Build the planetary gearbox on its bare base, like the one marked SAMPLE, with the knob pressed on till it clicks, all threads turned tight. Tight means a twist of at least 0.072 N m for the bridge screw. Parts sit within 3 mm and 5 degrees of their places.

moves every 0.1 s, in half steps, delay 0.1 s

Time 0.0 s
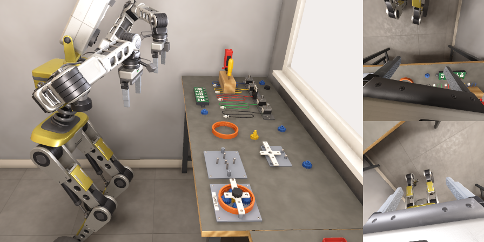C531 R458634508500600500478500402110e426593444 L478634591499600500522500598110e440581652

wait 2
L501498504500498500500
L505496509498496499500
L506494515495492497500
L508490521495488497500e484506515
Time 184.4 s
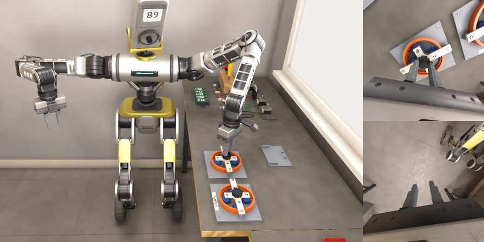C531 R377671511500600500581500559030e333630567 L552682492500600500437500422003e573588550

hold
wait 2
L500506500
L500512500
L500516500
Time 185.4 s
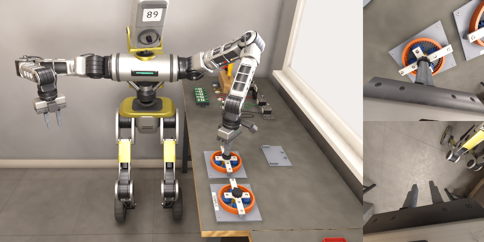C531 R377671512500600500581500559030e333630567 L552684492500600499437500422000e572589549

L501536502
hold
hold
L502524501
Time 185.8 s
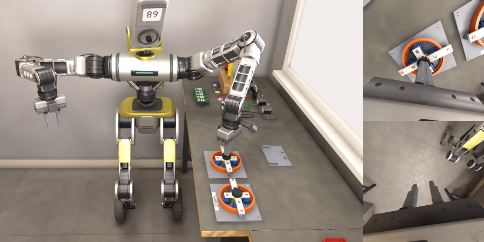C531 R377671512500600500581500559030e333630567 L552684492501600499437500422000e572589548

L502512501
L500500500
L500492500
L500490500
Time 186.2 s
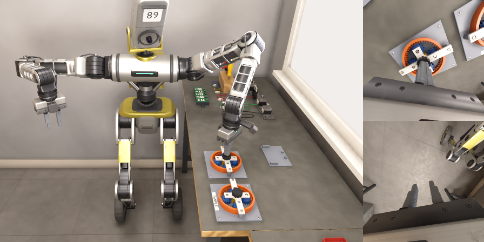C531 R377671511500600500581500559030e333630567 L552683492500600500437500422000e572589549

L500494500
L500498500
hold
hold
hold
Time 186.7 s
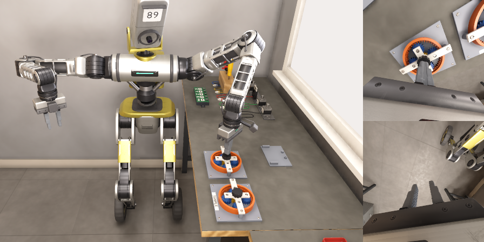C531 R377671511500600500581500559030e333630567 L552682492500600500437500422000e572588550

L500500500500500500540
L500500500500500500540
L500500500500500500530
hold
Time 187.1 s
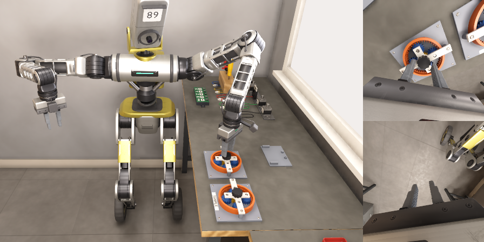C531 R377671511500600500581500559030e333630567 L552682492500600500437500422046e572588550

L500504500
L500510500
L500514500
L500516500
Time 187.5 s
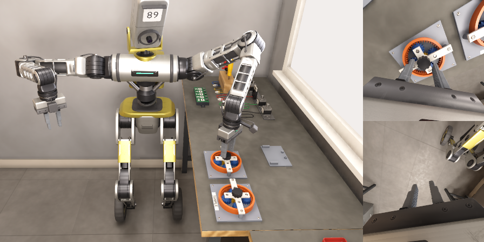C531 R377671511500600500581500559030e333630567 L552684492500600500437500422046e572589549

L502514499
L502510499
hold
L500502500
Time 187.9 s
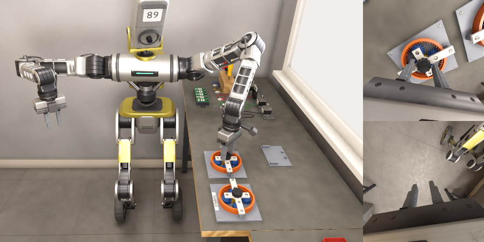C531 R377671511500600500581500559030e333630567 L552686492500600500437500422046e572590548

L500500500500500500460
L500500500500500500460
L500500500500500500460
hold
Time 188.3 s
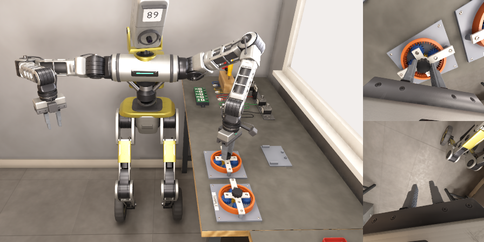C531 R377671511500600500581500559030e333630567 L552686492500600500437500422033e572590548

hold
hold
hold
hold
L500498500
L500496500
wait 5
L500498500500500500513
hold
hold
hold
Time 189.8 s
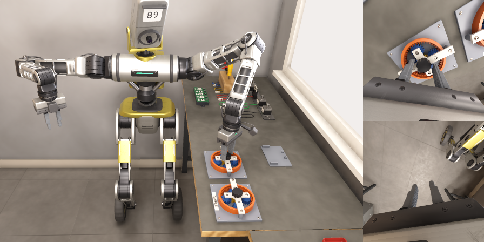C531 R377671511500600500581500559030e333630567 L552686492500600500437500422046e572590548

L500490500
L500470500
L505446496
L515426487
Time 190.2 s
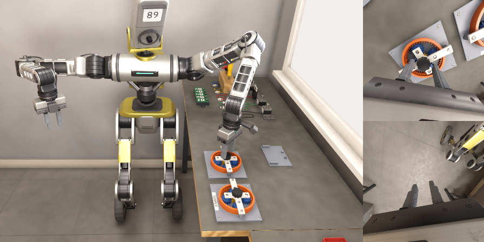C531 R377671511500600500581500559030e333630567 L552681492500600500437500422046e572587551

L526418480e504488522
L531420477e502492514
L527434478e496492507
L518452484e494494502
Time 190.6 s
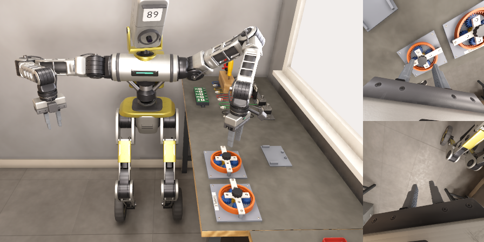C531 R377671511500600500581500559030e333630567 L558664487499600500437499422046e573585555

L512472490
hold
L499498498
hold
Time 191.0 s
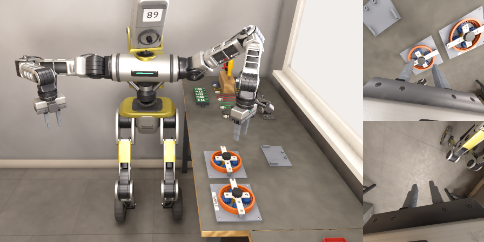C531 R377671511500600500581500559030e333630567 L560658486499600500437500422046e572585555

L500500500
hold
hold
hold
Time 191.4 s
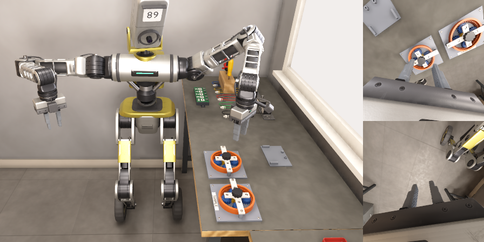C531 R377671511500600500581500559030e333630567 L560658486500600500437500422046e572585555

hold
hold
hold
hold
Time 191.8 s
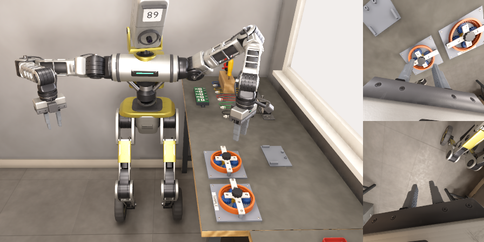C531 R377671511500600500581500559030e333630567 L560658486500600500437500422046e572585555

done
